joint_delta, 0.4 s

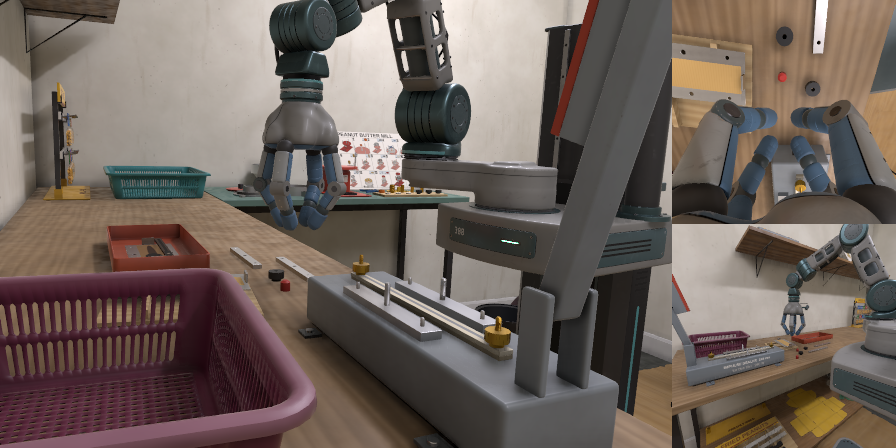R joints 66 -83 19 107 -2 53 -106, 486 -27 119, 2 3 -100, -58 82 1, 29, tips 0 -24 157, 24 0 158, 0 24 158, -24 0 158. Torso joints 532. Camera 871 664 230, -54 -83 -15, -84 54 3

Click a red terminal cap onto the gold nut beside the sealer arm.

R550490588512518412436499t500500500i500500500m500500500r500500500 T501
